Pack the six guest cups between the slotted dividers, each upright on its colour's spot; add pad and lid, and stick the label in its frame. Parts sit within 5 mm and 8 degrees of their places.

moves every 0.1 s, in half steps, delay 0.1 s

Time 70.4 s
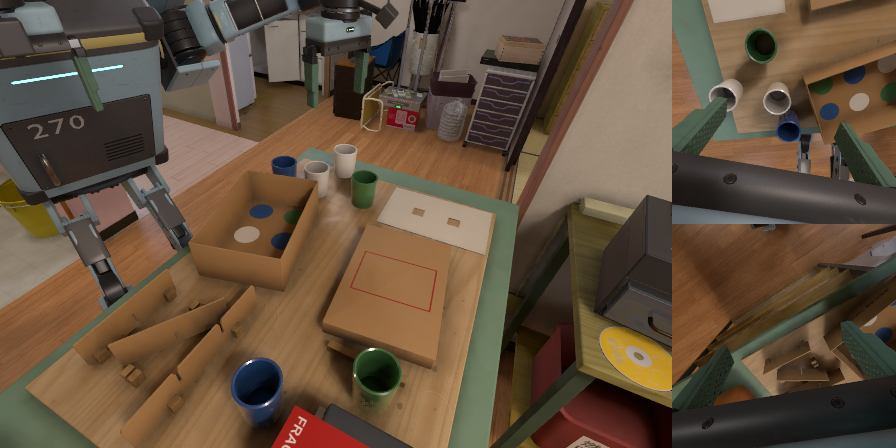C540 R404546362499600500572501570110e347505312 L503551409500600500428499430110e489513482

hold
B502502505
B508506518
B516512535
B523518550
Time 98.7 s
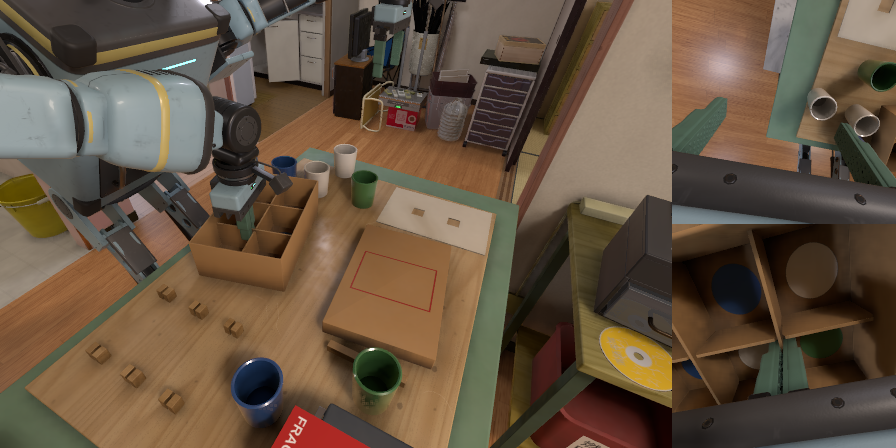C540 R464603366500600499479499402001e418522310 L532551459500600499455499411110e494513524

hold
R498510499 L494514493500502500464
R498502499500500500515 L484528486500506500500
R498500499 L471542476500510500500
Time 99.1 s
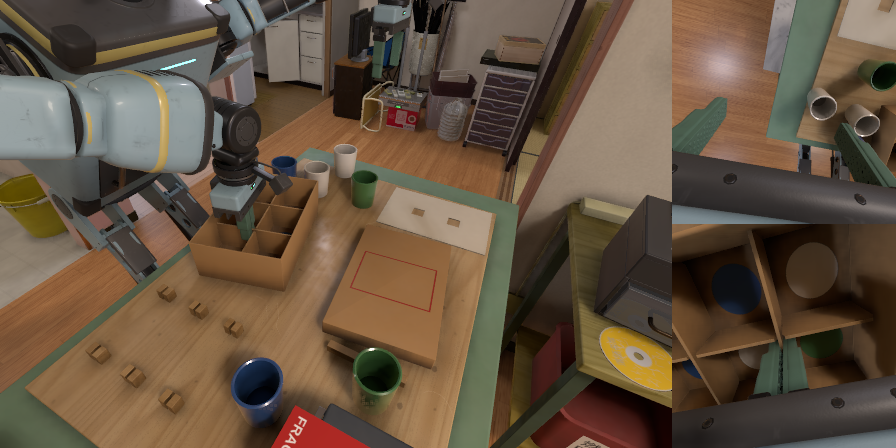C540 R464603366500600499479499402001e418522310 L531552459500600499454499411107e495513524

R500496500 L461554469500514500500
R500478500 L453568463500518500500
R501458498 L450574461500518500500e510516492
R499436493 L450576461499518502500e512512484
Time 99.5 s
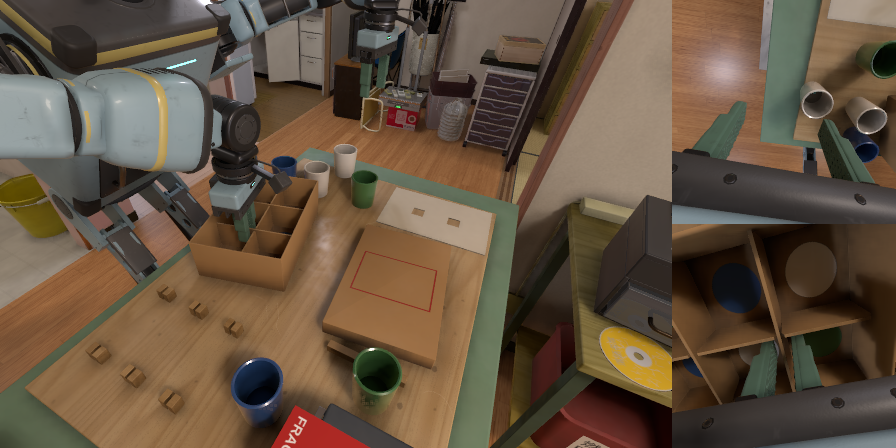C540 R464601366500600499479499402016e418521310 L523564452500600500446500416074e496517523

R495420482 L453574463499516502500
R486426449 L460572468500514500500
R480446418500500500540e425486461 L468564474500512500500
R475468401499500502540e418498458 L479548484500508500500
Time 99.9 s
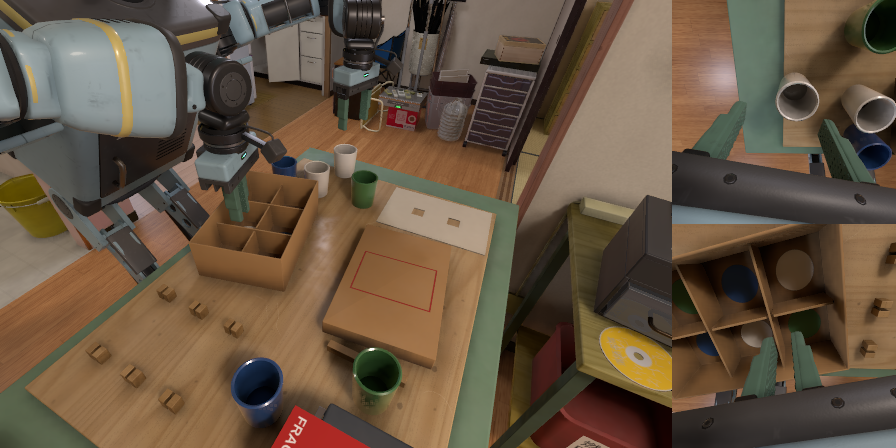C540 R462586361500600499479499402016e409515307 L513580445500600500436500423074e499521519

R473478395499500502540e415510459 L488532492
R473484395500500500535e419518465 L496516498
R475486396e425520472 L500504500
R477488401e435520479
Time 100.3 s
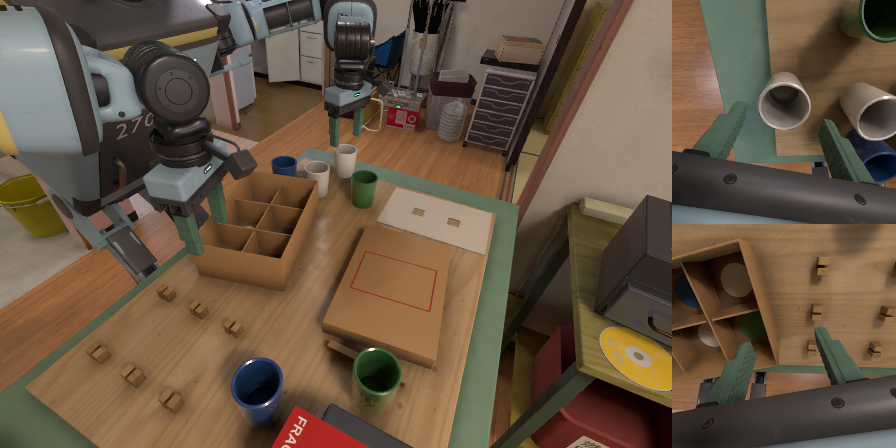C540 R456580338500600500479500402068e391516298 L510588442500600500433500426074e501523517

R479490411e445514486
R484492433
R491496458
R494498480
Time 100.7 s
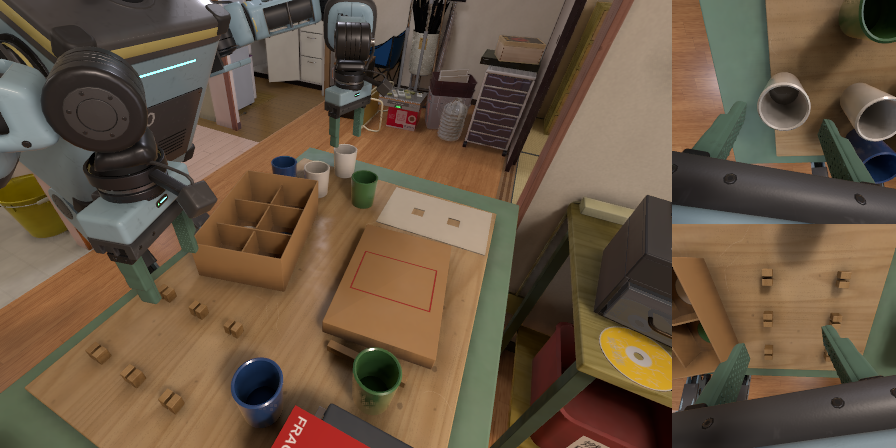C540 R451578319500600500479500402074e378520295 L510588442500600500433500426074e501523517

hold
hold
R502500501
L500502500
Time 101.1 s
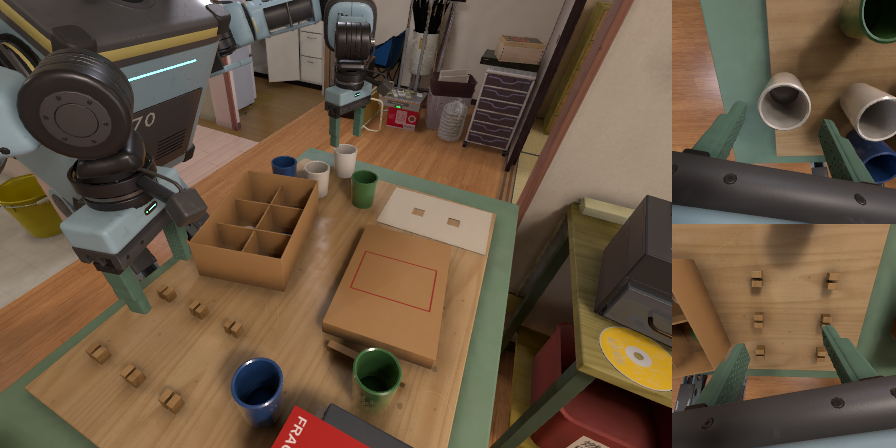C540 R450578317500600500479500402074e377520294 L510588442500600500433500426074e501523517

L500512500
L501522498
L501532498499502502500
L500538500
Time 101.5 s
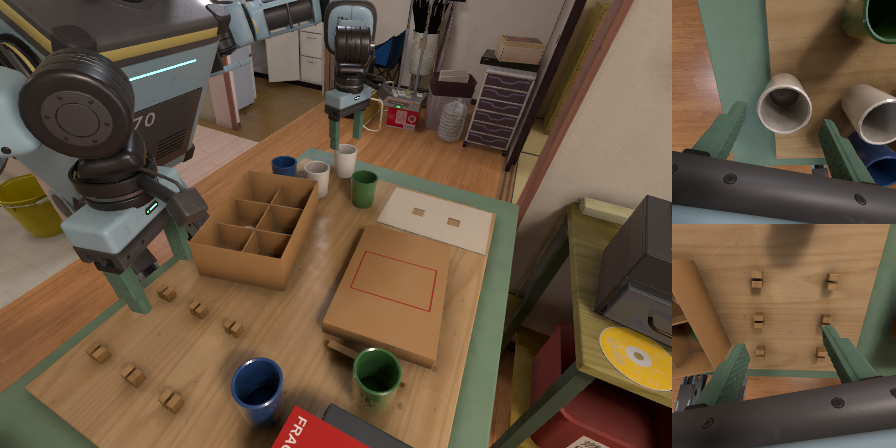C540 R451577317500600500479500402074e377520294 L510590442500600500433500426074e501524517

L500532500
L500522500
L500510500
L500504500
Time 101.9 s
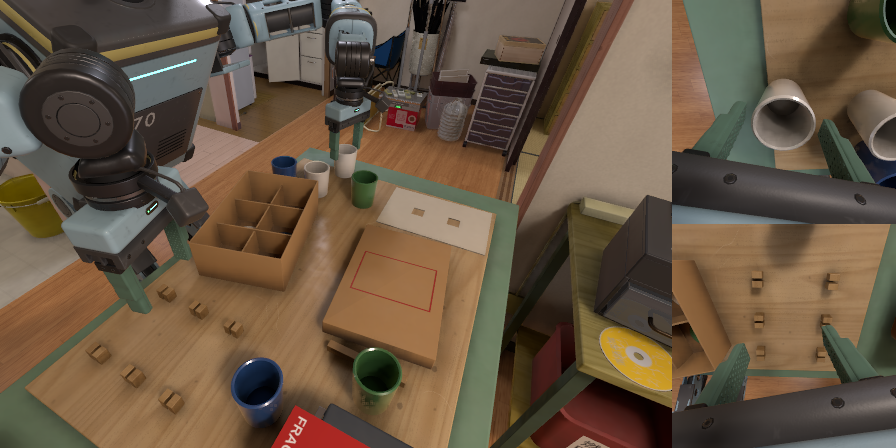C540 R451578317500600500479500402074e377520294 L510597442499600500433499426074e502527517

hold
L500500500500500500482
hold
hold
hold
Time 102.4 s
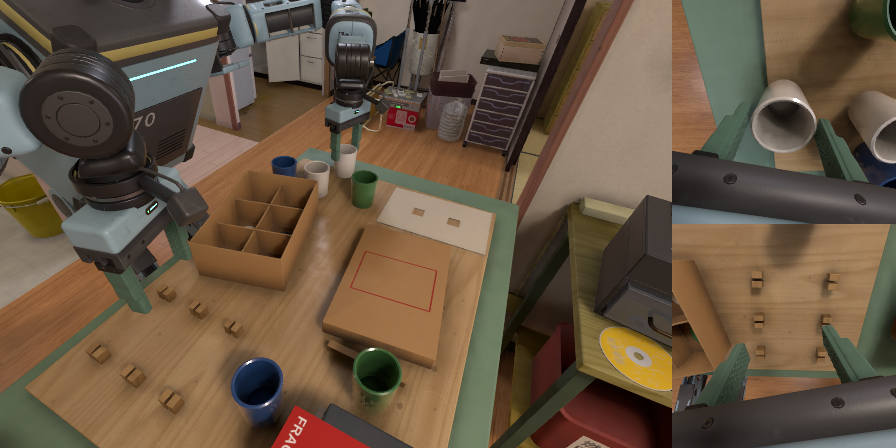C540 R451578317500600500479500402074e377520294 L510597442499600500433499426059e502528517

hold
L500500500500500500497
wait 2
L500482500e497484497
L500462500
L500436500
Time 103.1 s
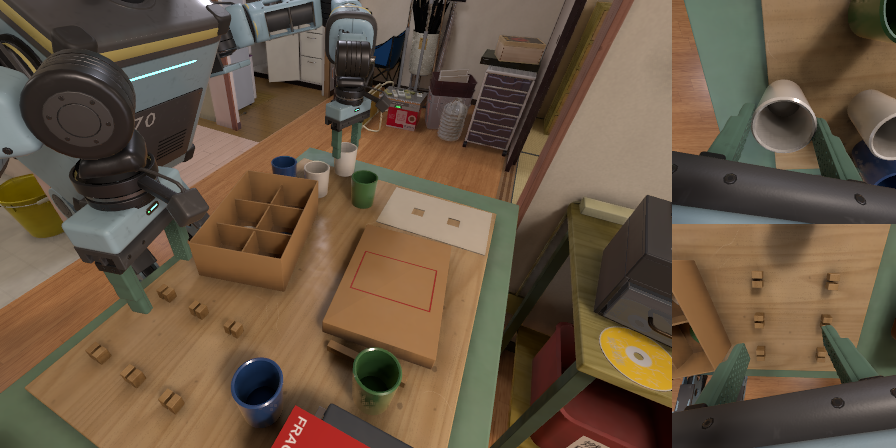C540 R451578317500600500479500402074e377520294 L510595442499600500433499426058e502526517

L498416499
L495406491
L485408480502502501500e494454480
L465432455502506501500e502456457
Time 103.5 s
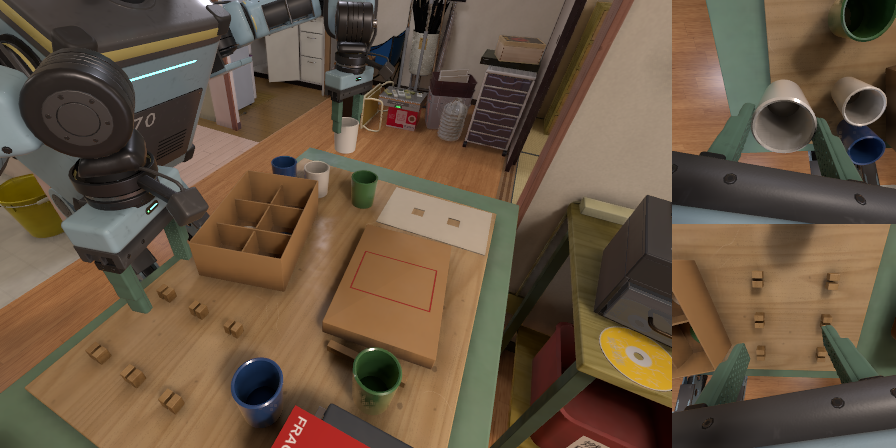C540 R451577317500600500479500402074e377520294 L509577441499600500432499426058e500520517

L446458431500508500500e508462435
L437482421500508500500e510470425
L435492417500510500500e510476416
L436498418500510500500e507482413
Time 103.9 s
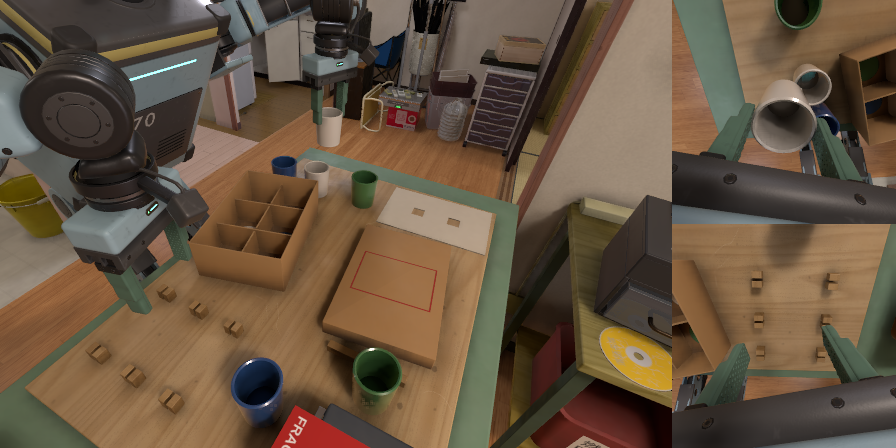C540 R451578317500600500479500402074e377520294 L498569426499600501428500430058e501511505

L436502418500510500500e502484410
L436502418500510500500e496484408
L435498417500510500500e490484407
L434498419497508501500e485488409
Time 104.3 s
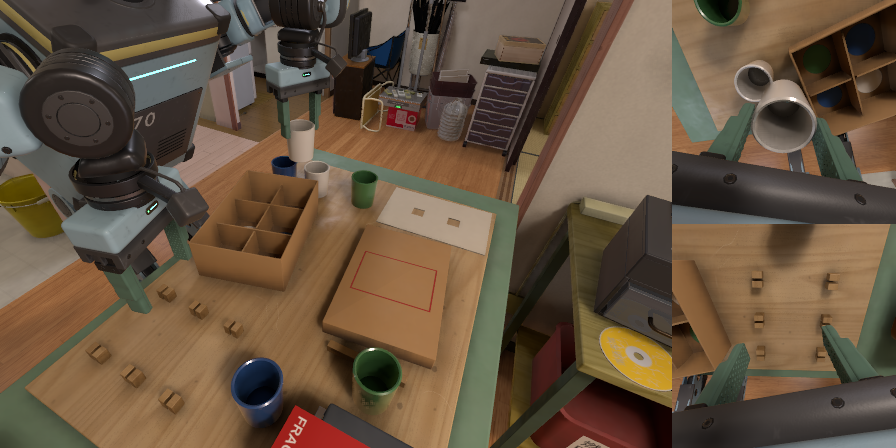C540 R451577317500600500479500402074e377520294 L483569408499600501423500436058e501507484

L436500420497508501500e480494409
L438502419500510500500e476500408
L437506421500510500500e470502407
L441514427500508500500e470506418
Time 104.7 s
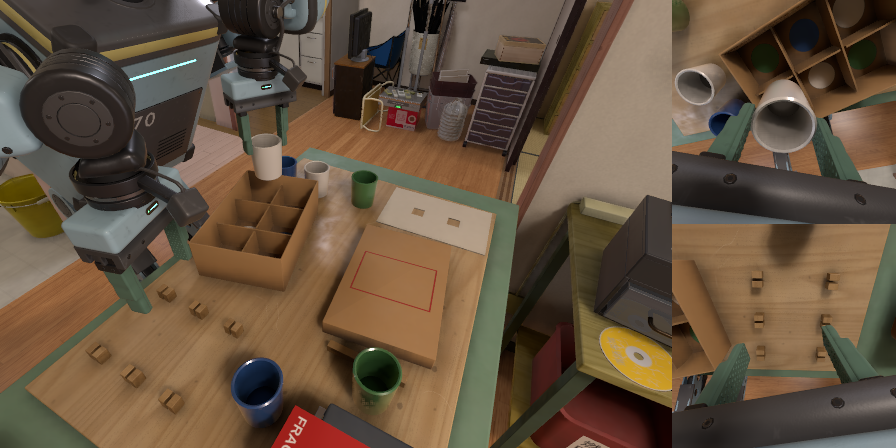C540 R451578317500600500479500402074e377520294 L469569390499600501419500442058e497506464

L450522437498508499500e471510429
L468526459e483514455
L485524480e493512477
L496514494499502502500e499506493
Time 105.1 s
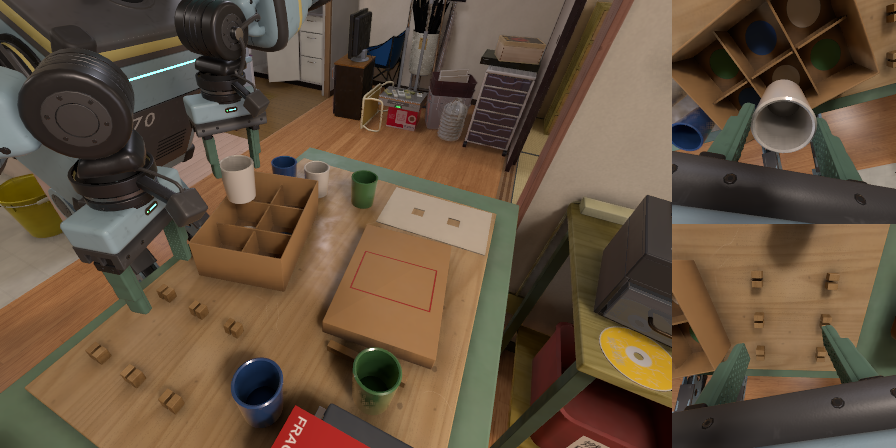C540 R451577317500600500479500402074e377520294 L460574379500600501416500445058e491508448

hold
hold
hold
L502516501501498498500
L504534500
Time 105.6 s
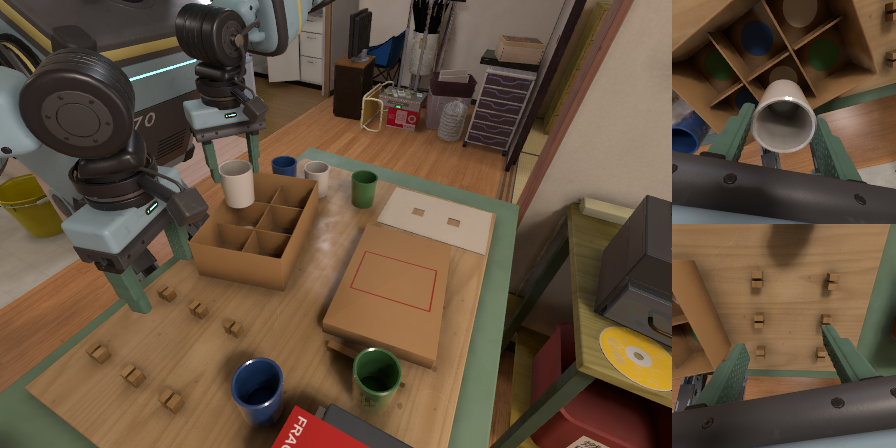C540 R451578317500600500479500402074e377520294 L460575378499600501416499446058e490509447

L503556499
L500570500
L499570502
L500556500e502522490
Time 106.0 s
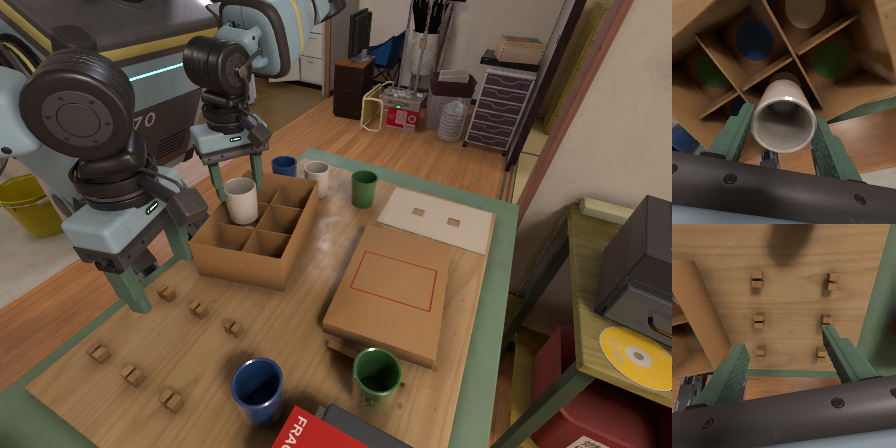C540 R451578317500600500479500402074e377520294 L460587378500600501416500445058e492515445

L500538500
L500524500500500500507
L500512500
hold
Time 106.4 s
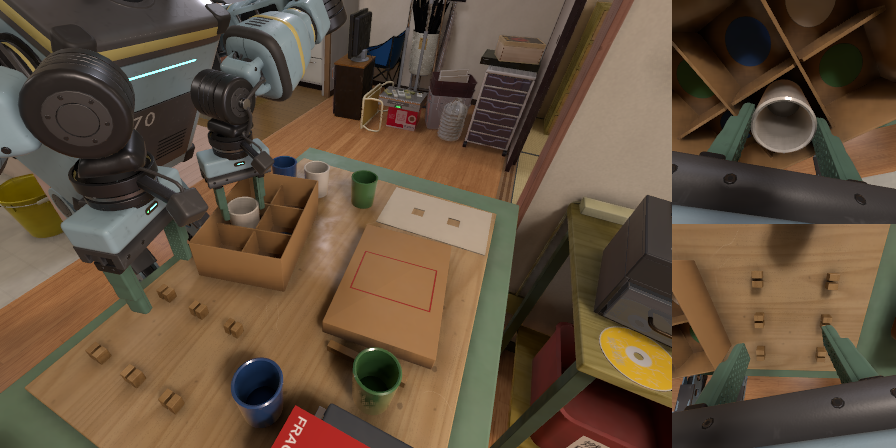C540 R451578317500600500479500402074e377520294 L460596378500600501416500445063e492519443

hold
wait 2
R515502496498502499500 L500472500
R535502490499504497500 L502446505
R559504486498506495500 L509442524498504499500
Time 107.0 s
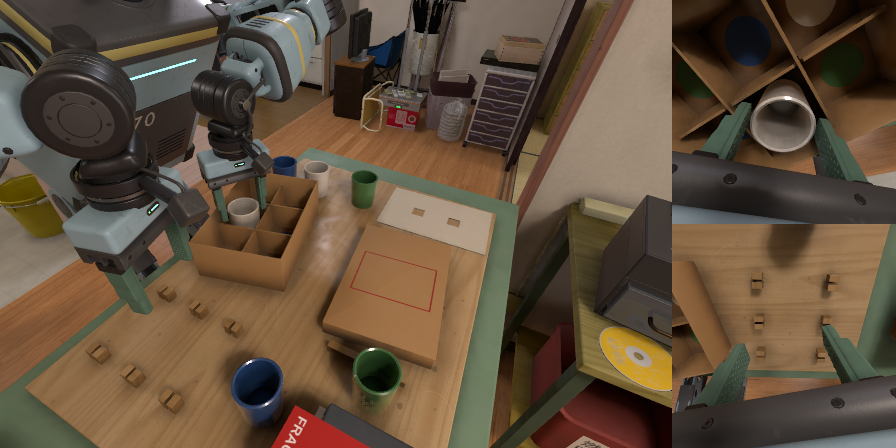C540 R452578316500600499479499402074e378520294 L460594378500600501416500445065e492518444

R577508480497508492500 L516452547500508500500
R591508478496510489500 L521466569500510500500e524474568
R599510475496510489500 L526484582500512500509e527480581
R600510473496512489500 L527494590500514500500e528490588
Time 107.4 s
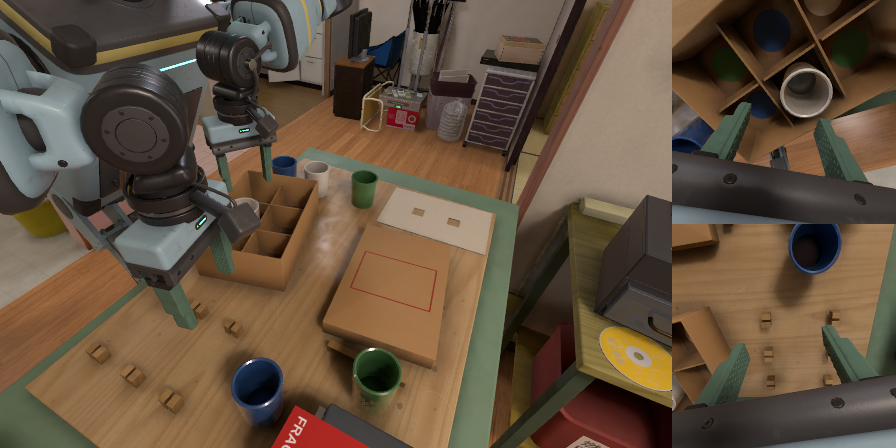C540 R468579312505600497473499404074e390520297 L463584387500600501414500450065e496512454

R600508473496512489500 L529498590502516501500e525496589
R600508473497512488500 L529498590502516501500
R600510473495510487500 L528500588500514500500
R600512473494510489500 L525500580500512500500
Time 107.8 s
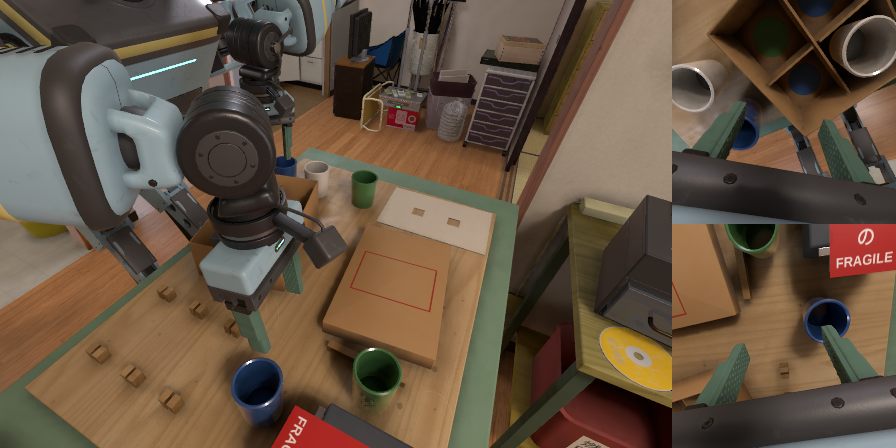C540 R490581306512599494464498407074e406521302 L469583407500600500408500460074e502511474

R598514473496512489500 L521500569502510501500
R589522475496510489500 L514500551502508501500
R576526478496508489500 L508500530501506498500e498500532
R549526485 L505500513e496492514
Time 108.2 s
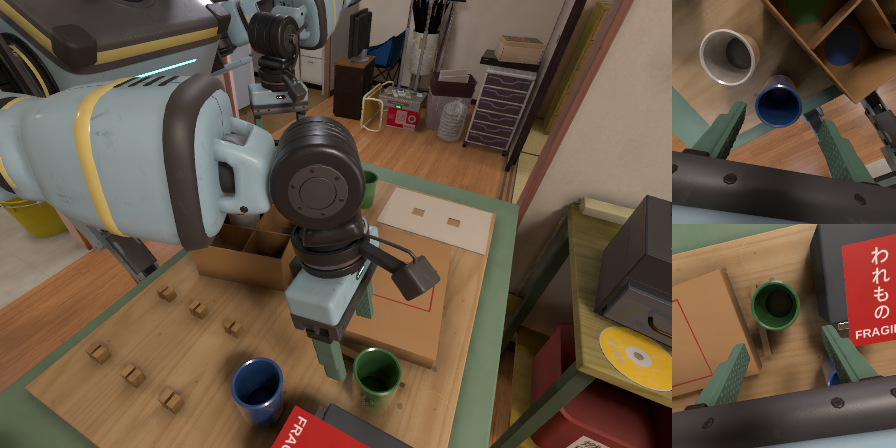C540 R510584300519598489457498410074e423527312 L474583422500600500405500467074e503513491

R524524491499504497500
R509514495
hold
R500500500
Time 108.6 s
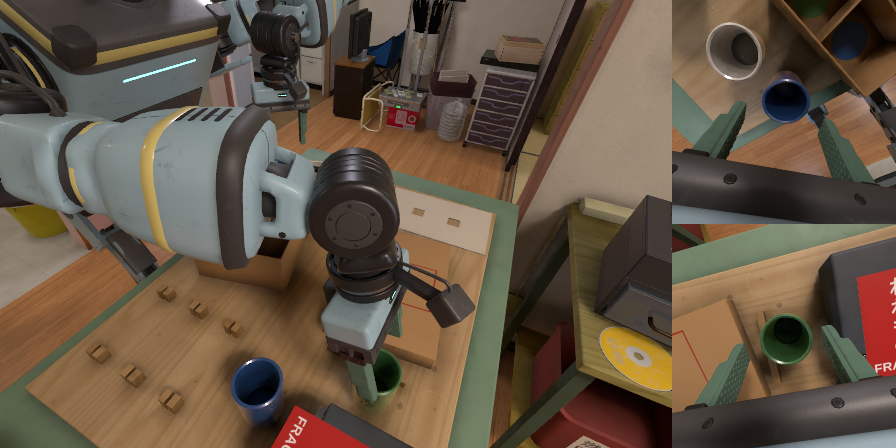C540 R517589298522597488455499411074e429532318 L475583424501600500405501469074e503512493

hold
R500502500
R500518500499500497500
R500536500
R498542499498500499500
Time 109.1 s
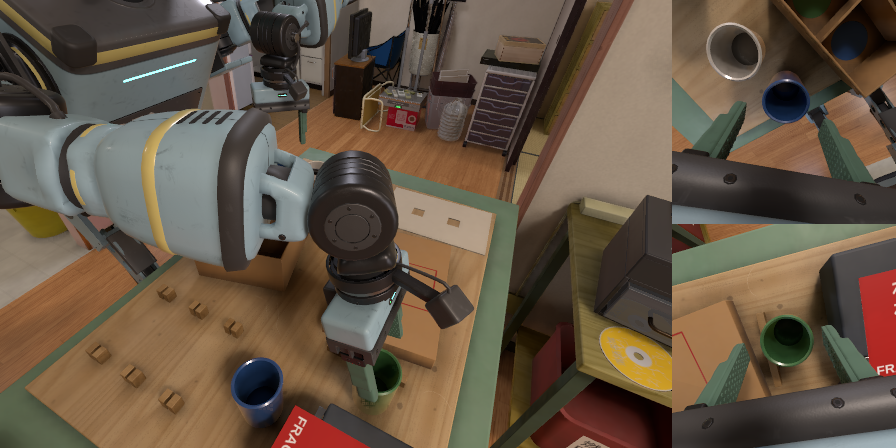C540 R517590298523597487455499411074e429532317 L475583424501600500405501468074e503512493

R498534499
R500520500
hold
hold
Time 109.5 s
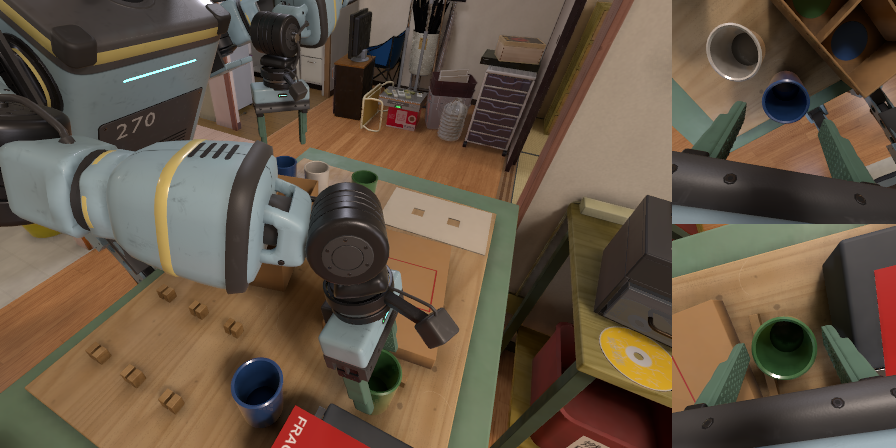C540 R517597298523596486455498411074e429535316 L475583424501600500405501468074e503512493

R500500500500500500481
hold
hold
hold
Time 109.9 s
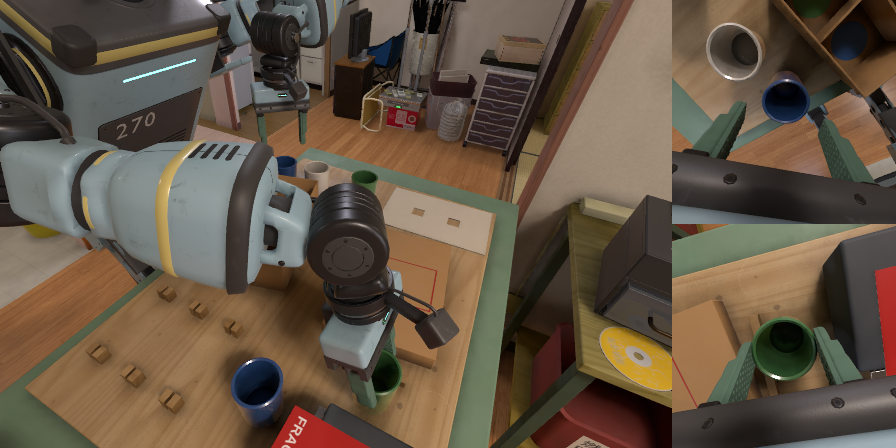C540 R517597298523596486455498411058e429535316 L475583424501600500405501468074e503512493

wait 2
R500482500
R500460500e497472503
R500430500
R498408504500498500500
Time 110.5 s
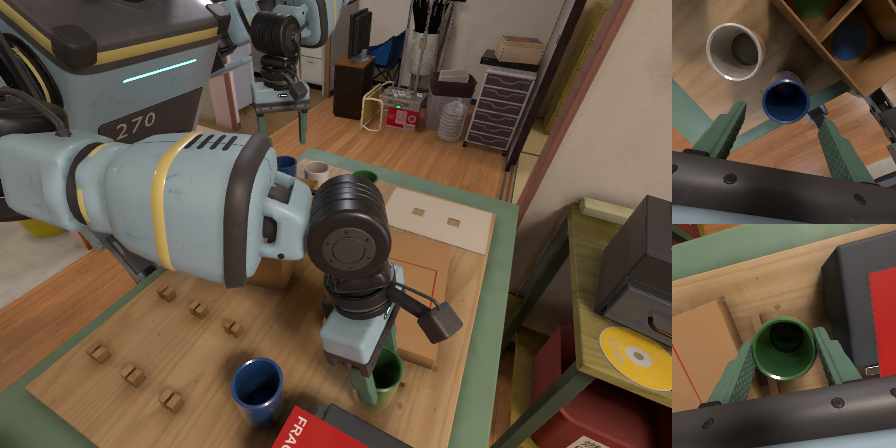C540 R517593298523596486454498411058e429533317 L475583424501600500405501468074e503512493

R491402511500494500500
R477408522500488500500
R457436542500478500500
R438464557500470500500
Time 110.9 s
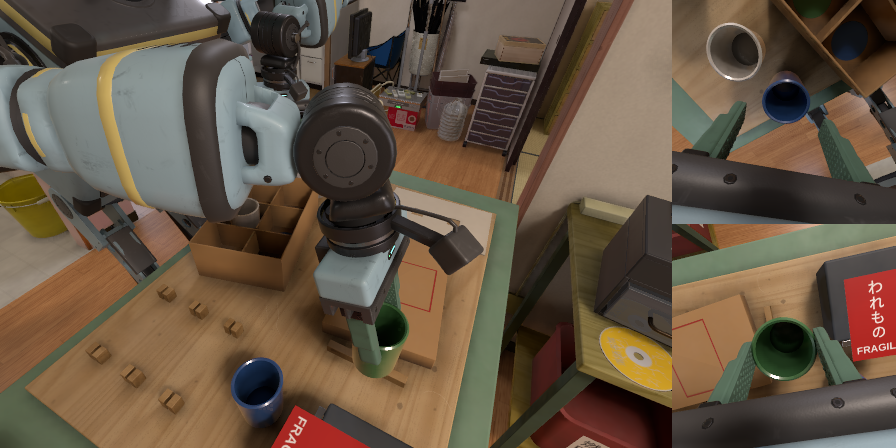C540 R515573300524596487459498409058e425522316 L475583424501600500405501468074e503512493

R428484566500466500500
R425494573500464500500
R424500575502462501500e438488467
R424500575502462501500e442488473
